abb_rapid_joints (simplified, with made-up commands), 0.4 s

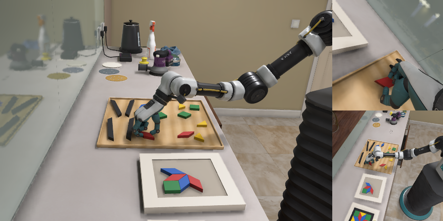R joints 32 25 66 23 -63 -3, 589 -448 6, 0 0 -100, 99 -12 0, 15, tips 17 26 106, 18 67 107, 6 44 70, -10 41 62, -21 39 56. Torso joints 447. Base. Camera 1147 436 548, -54 -75 -38, -82 57 6
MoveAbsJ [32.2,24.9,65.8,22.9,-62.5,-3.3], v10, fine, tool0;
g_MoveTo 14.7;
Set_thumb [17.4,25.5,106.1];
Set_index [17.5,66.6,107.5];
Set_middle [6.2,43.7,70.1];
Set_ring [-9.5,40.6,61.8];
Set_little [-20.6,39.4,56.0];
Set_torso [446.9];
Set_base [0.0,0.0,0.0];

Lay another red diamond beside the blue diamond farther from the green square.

MoveAbsJ [32.3,25.1,66.6,22.9,-63.5,-3.1], v20, fine, tool0;
g_MoveTo 0.0;
Set_thumb [17.3,29.5,105.1];
Set_index [18.3,61.9,106.1];
Set_middle [6.2,43.7,66.0];
Set_ring [-10.4,40.6,57.3];
Set_little [-20.7,39.8,53.1];
Set_base [0.1,0.3,0.0];
